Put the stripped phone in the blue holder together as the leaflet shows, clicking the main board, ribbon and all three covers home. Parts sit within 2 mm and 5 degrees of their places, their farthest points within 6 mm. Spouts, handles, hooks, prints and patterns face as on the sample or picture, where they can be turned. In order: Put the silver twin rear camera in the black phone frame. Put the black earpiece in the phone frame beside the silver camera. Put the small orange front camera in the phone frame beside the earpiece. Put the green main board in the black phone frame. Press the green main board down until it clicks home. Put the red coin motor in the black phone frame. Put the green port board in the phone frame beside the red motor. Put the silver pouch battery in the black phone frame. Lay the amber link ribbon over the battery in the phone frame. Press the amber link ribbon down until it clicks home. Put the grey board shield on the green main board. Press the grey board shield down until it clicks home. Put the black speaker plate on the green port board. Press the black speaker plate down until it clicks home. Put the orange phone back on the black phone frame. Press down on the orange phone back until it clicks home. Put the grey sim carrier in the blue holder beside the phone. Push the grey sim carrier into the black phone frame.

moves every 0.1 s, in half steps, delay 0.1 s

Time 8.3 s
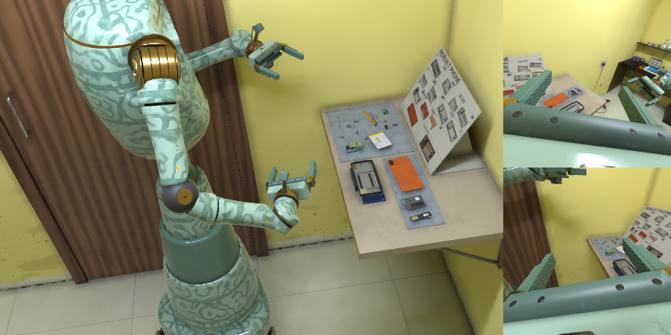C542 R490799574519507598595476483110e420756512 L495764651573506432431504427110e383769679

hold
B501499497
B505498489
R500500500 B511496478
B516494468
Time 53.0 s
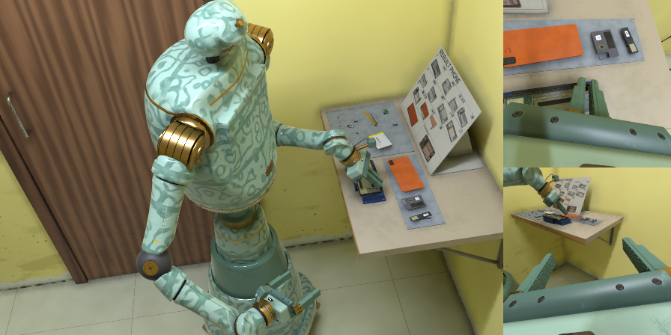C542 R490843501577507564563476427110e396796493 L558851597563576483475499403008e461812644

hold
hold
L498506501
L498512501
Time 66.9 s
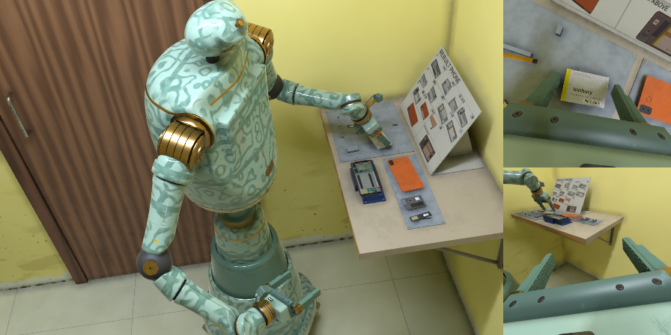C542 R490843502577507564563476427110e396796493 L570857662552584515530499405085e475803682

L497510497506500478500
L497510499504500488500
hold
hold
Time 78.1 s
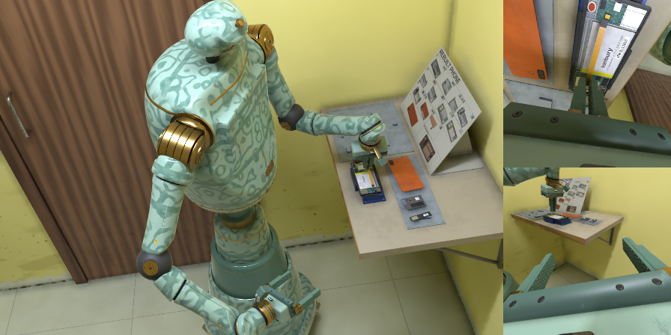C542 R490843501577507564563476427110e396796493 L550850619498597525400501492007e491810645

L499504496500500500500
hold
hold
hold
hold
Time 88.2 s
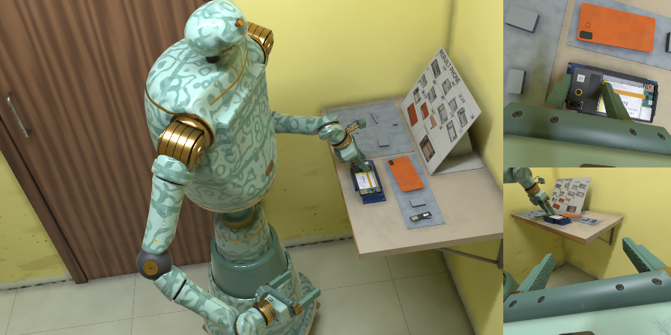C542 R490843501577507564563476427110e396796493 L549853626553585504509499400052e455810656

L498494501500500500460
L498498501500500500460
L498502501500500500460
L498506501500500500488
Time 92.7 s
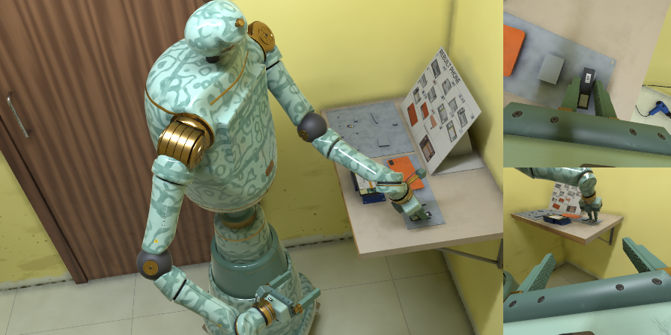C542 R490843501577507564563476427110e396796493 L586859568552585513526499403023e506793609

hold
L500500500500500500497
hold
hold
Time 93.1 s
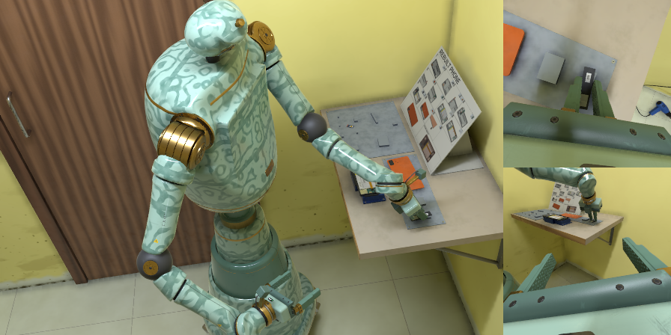C542 R490843501577507564563476427110e396796493 L586860568552585513526499403019e506793608

hold
L498490501
L497478503
L487466512500502500500
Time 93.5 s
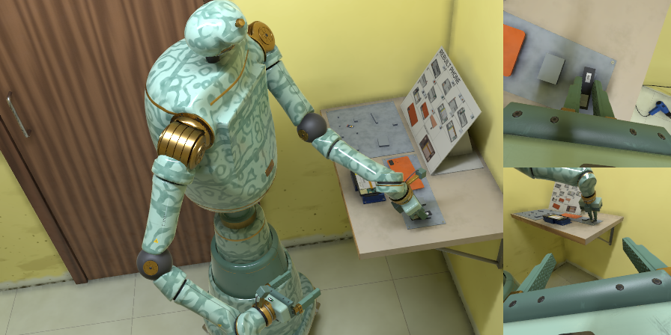C542 R490843501577507564563476427110e396796493 L586858568552585513526499403019e506793609

L472458522500504500500
L444460544500508500500e438558560
L420466564500510500500e420564580
L405478575500512500500e409558589
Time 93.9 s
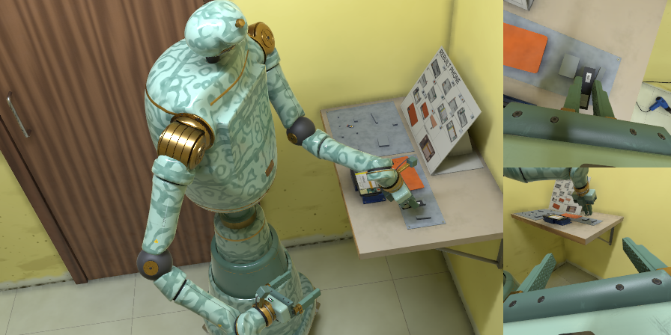C542 R490843501577507564563476427110e396796493 L580851573552585511523499403019e497801616

L401490576502514499500e407544589
L410502571503512501500
L421508562501510502500
L443514547500508500500
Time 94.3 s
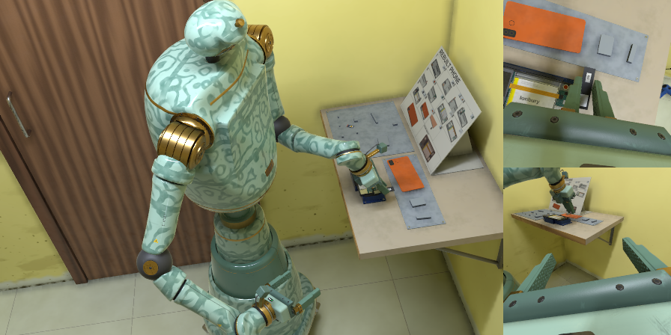C542 R490843501577507564563476427110e396796493 L558849590553585506512499401019e478811634

L461516533
L479516517501502502500
L491512506
hold
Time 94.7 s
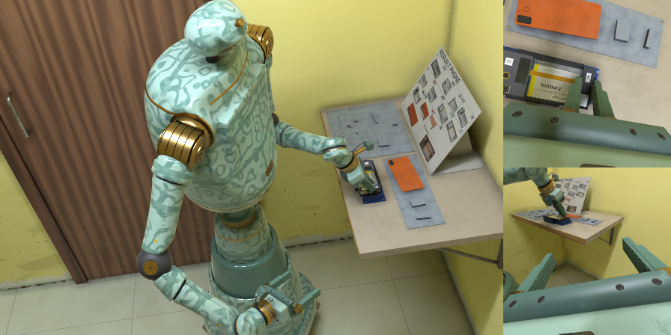C542 R490843502577507564563476427110e396796493 L551852596553585504509499400019e469812643

hold
hold
L501504502
L501510502
L500510500
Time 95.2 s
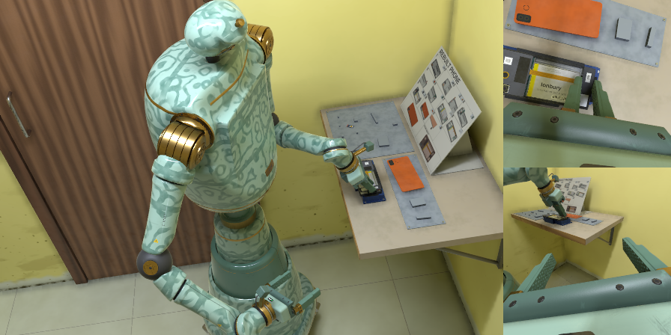C542 R490843502577507564563476427110e396796493 L551852596553585504509499400019e469812643

hold
hold
hold
L500500500500500500504
hold
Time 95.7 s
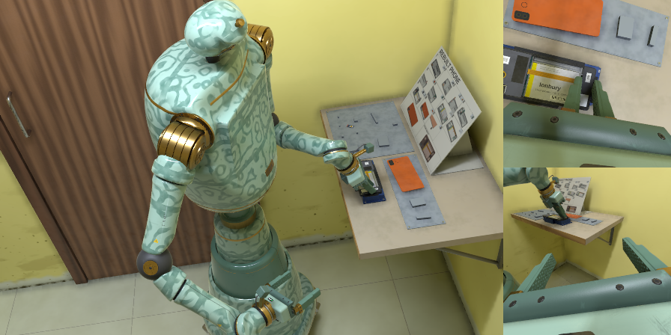C542 R490843501577507564563476427110e396796493 L551854596553585504509499400019e469812643

hold
hold
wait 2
L500494500
L500490500
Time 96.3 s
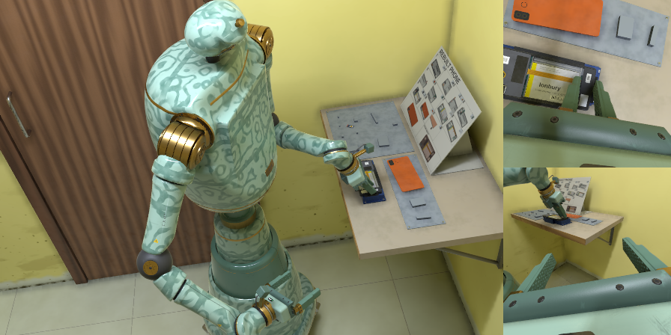C542 R490843501577507564563476427110e396796493 L551854596553585504509499400023e469812643

L500490500
L501492502500500500478
L501498504
L501502504
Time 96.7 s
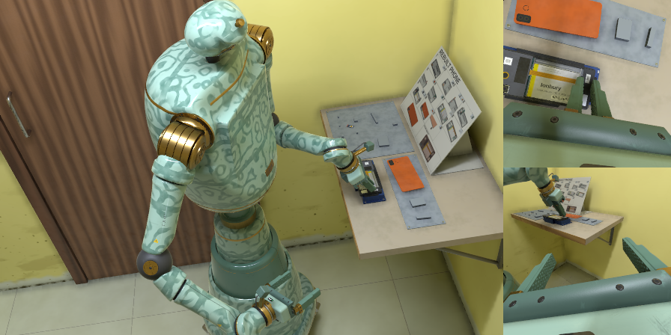C542 R490843501577507564563476427110e396796493 L551852596553585504509499400000e469812643

L501506502
L499508503
L498510501
L500512500
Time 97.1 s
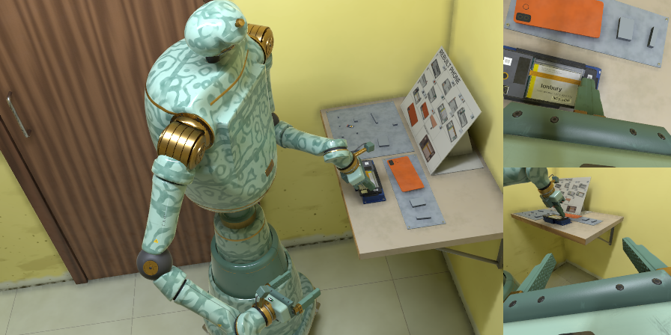C542 R490843501577507564563476427110e396796493 L551853596553585504509499400000e469812643

L500514500
L500518500
hold
hold
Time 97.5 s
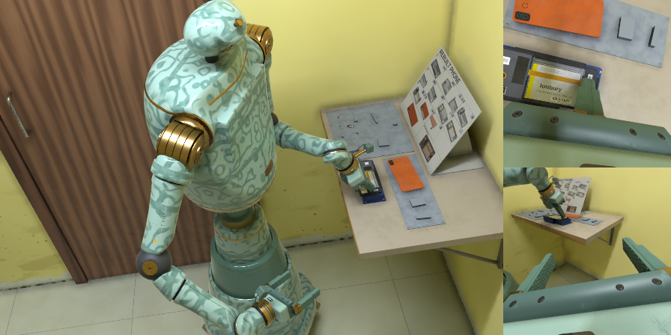C542 R490842502577507564563476427110e396796493 L551854596554584504509499400000e469812643

L500516500
hold
L500514500
L500502500
L503488501500498504500
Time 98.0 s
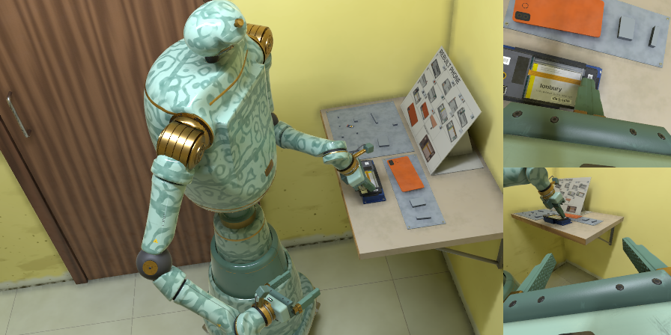C542 R490843502577507564563476427110e396796493 L551854596554584504509499400000e469812643

L511478506499484507500
L520472513497468510540e532498468
L533476523496446517540e551494451
L545484531492430523540
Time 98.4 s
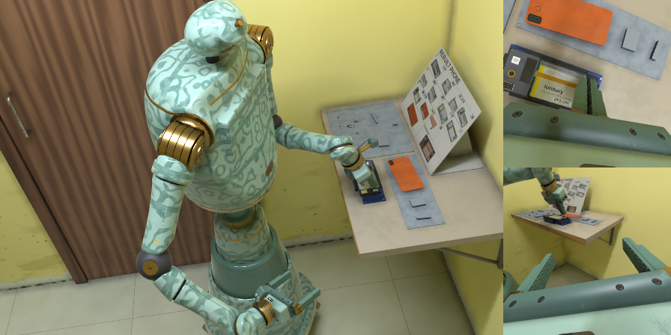C542 R490843501577507564563476427110e396796493 L554850598547588511525499403019e472812640

L550490534488422524540
L551496536486420523539
L551500536480418519500e582472467
L551504536478418515500
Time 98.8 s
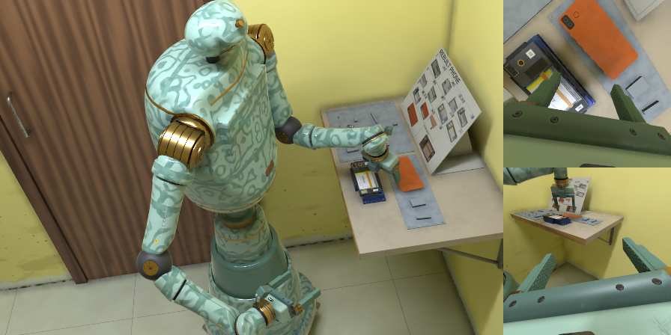C542 R490843501577507564563476427110e396796493 L565849606521595522574499433083e488809627

L552508537477420512500
L549514536474422510500
L545520531476428505500
L539526527478438500500
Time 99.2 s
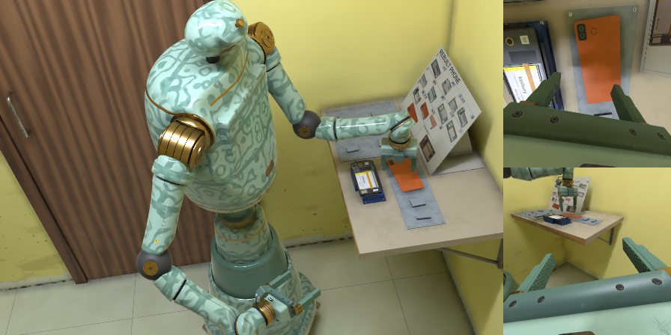C542 R490843501577507564563476427110e396796493 L576851613501600510599500486083e503802624

L528530521484456498500
L519530514490472497500
L509522507497486499500
L503512503499496498500
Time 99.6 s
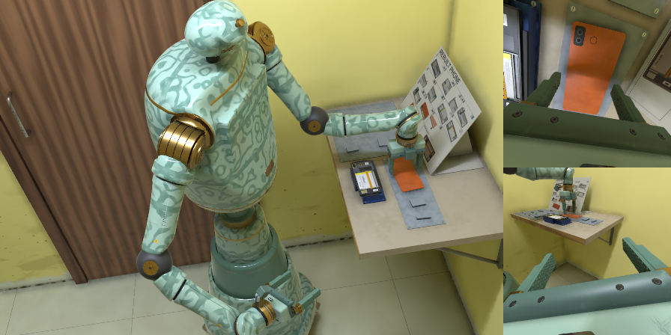C542 R490843502577507564563476427110e396796493 L581858617500600500599500515083e509798623

hold
hold
hold
L500508500
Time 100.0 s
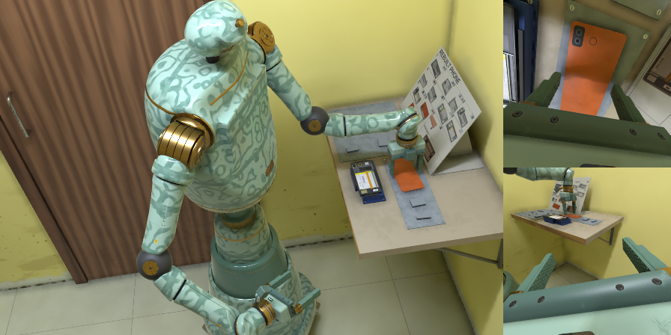C542 R490843502577507564563476427110e396796493 L581859617501600499599499516083e509798623

L500516500
L499514498
L500506500
hold
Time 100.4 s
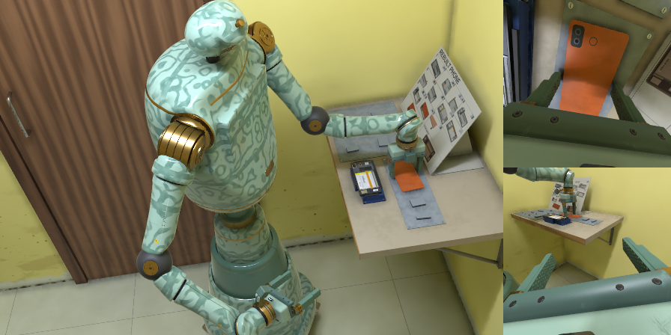C542 R490843501577507564563476427110e396796493 L582861617501600500599499516083e509798623

L498500501
L498500501500500500497
L498500501500500500496
L500500500500500500497
hold
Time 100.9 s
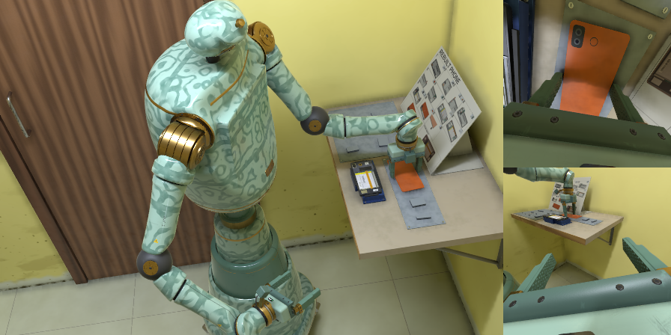C542 R490843501577507564563476427110e396796493 L581861617501600500599499516079e509798623

L500500500500500500497
hold
hold
hold
L500490500
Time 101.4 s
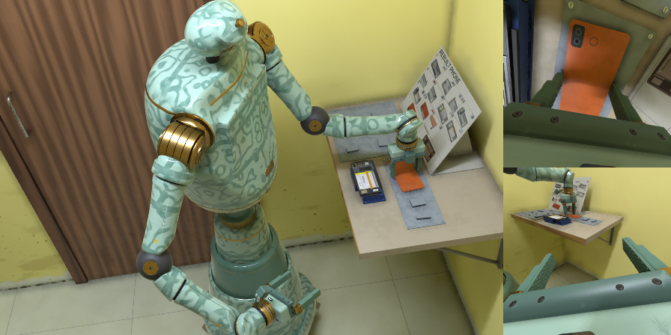C542 R490843501577507564563476427110e396796493 L581861617501600500599499516076e509798623

L498476501e497504508
L484458498
L464448495500502500500
L425450489500506500500
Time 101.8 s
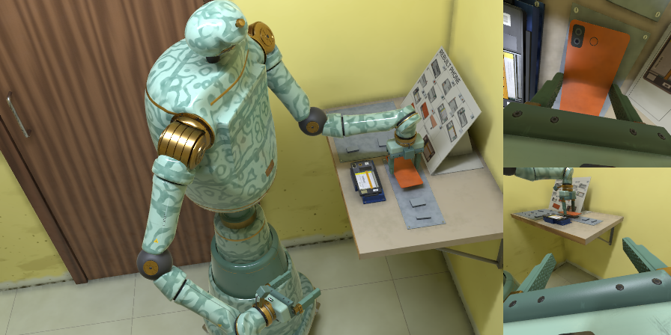C542 R490843502577507564563476427110e396796493 L579855617501600500599499516076e507799624

L390462484501508502500e404544508
L379484482501508502500e398542526
L391502486501508502500e411536547
L418518490499506503500e435524548
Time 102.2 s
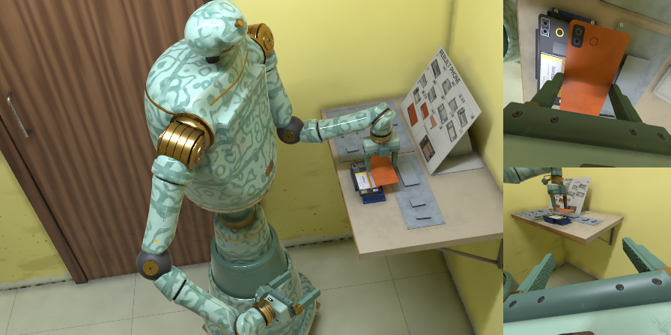C542 R490843501577507564563476427110e396796493 L558849614502600500599498510076e490808626

L448524493499504503500e459514536
L473520496e479506517
L488514498e491502506
Le497500499
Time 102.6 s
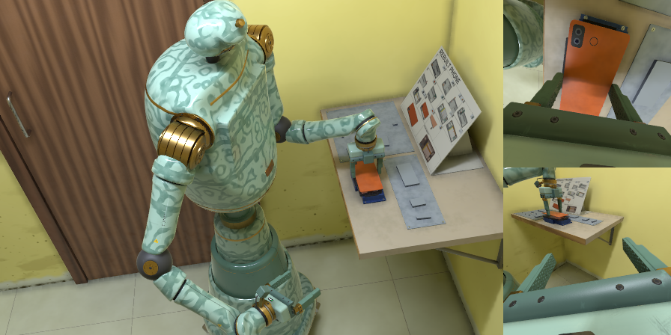C542 R490843502577507564563476427110e396796493 L548853612501600500600499508076e479811633

hold
hold
L500506500
L500512500e501500508
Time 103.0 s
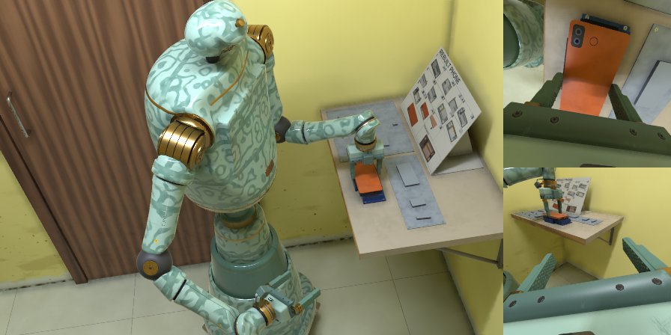C542 R490843501577507564563476427110e396796493 L548854612500600500600500508076e479811633

L500510500
L501504502
hold
hold
L500500500500500500504
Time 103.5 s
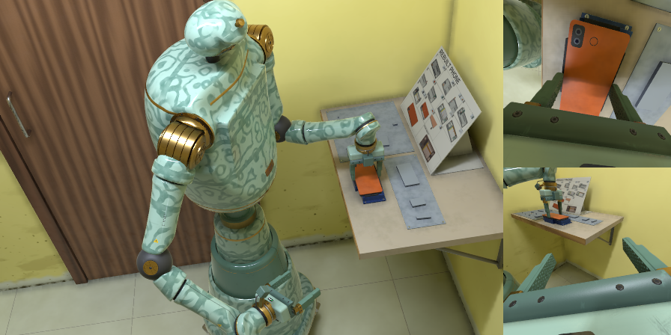C542 R490843501577507564563476427110e396796493 L548856612500600500600500508076e479811634

hold
hold
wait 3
L498492501
L498484501
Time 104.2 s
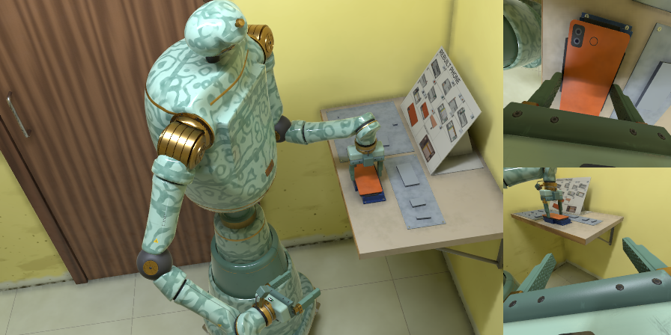C542 R490843501577507564563476427110e396796493 L548856612500600500600500508080e479811634

L500486500
L501492502500500500460
L501498502500500500460
L501502502500500500460
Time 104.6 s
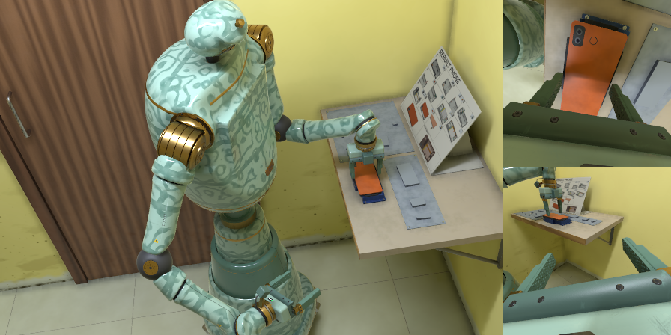C542 R490843501577507564563476427110e396796493 L548853612500600500600500508061e480811635

L500506500500500500484
L500508500
L498510501
L498512501
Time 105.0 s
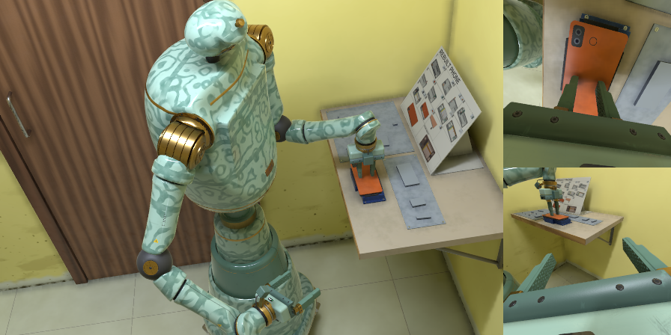C542 R490843501577507564563476427110e396796493 L548855612500600500600500508030e479811634

L500514500
L500518500
hold
hold
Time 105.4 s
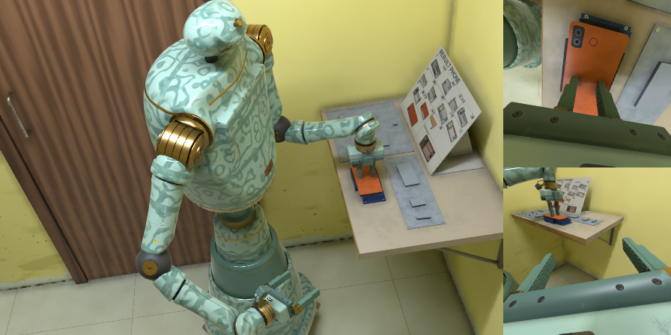C542 R490842502577507564563476427110e396795493 L548855612501600500600499508030e479811633

L498530501e494502500
L498538501e494502502
L498540501e493502499
hold
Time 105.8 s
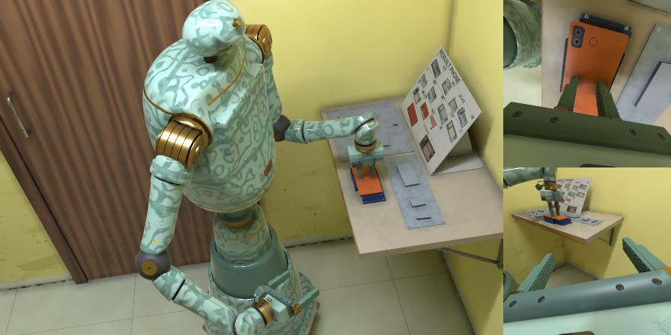C542 R489842502577507564563476427110e396796493 L548855612501600500600499508030e480811635

hold
hold
L500514500
L499492503500504500500
L499478513500518500500
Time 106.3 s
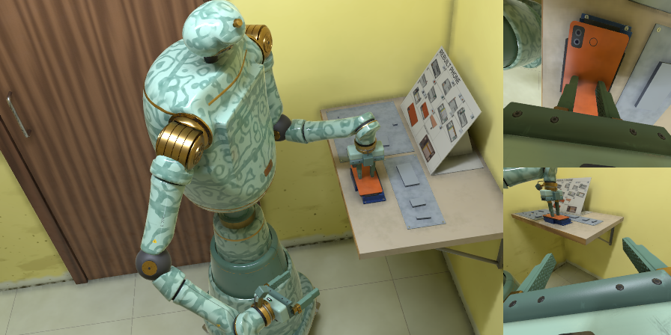C542 R490843502577507564563476426110e396796493 L548855612500600500600500508030e480811635

L497472525500538500491e514500555
L496476543500562500500e517498579
L497484557498580501500e514494594
L497488568498590501500e510488600
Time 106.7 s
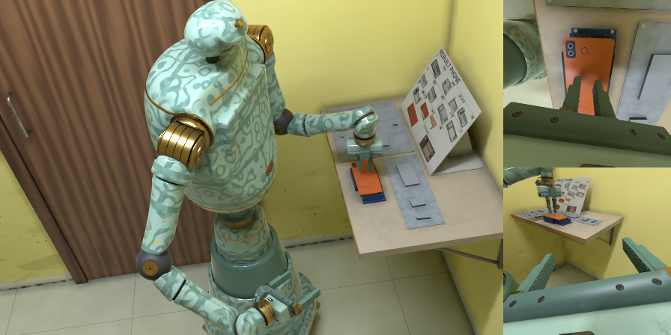C542 R490842501577507564563476427110e396796493 L547851616500600500599500488021e482812646

L494490571500592500500
L492492577500594500500e491484575
L494496582501594502500e479490549
L495498590501594502500e472494537
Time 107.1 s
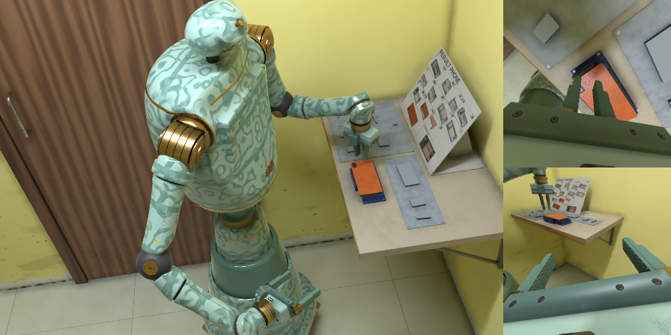C542 R490842502577507564563476427110e396796493 L546849633501600500565499424021e483809665

L493500600500594500500e467494535
L492502613500592500500e464492534
L491506622500586500500e466492527
L491514629500572500500e469496515
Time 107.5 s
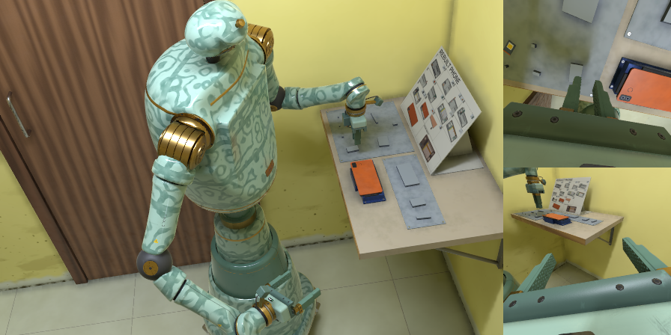C542 R490842501577507564563476427110e396796493 L545849654500600499502499400021e476807673

L491520627500558500500e478500500
L491528616502540499500e490506485
L492532598502522499500e502510473
L494534565503510501500e512512465
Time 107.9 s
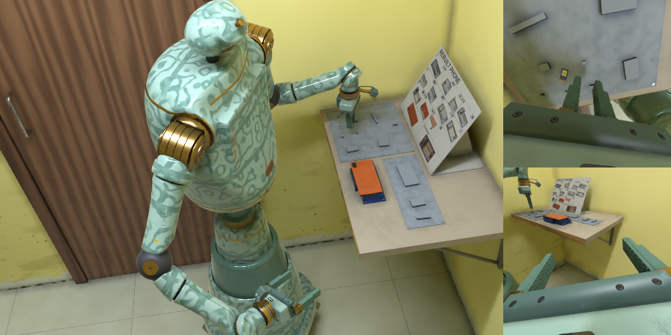C542 R490842502577507564563476427110e396796493 L543853680501600499460499408021e471807674

L496532538e514512464
L498524516e511510470
L500516504e508508477
Le506504487
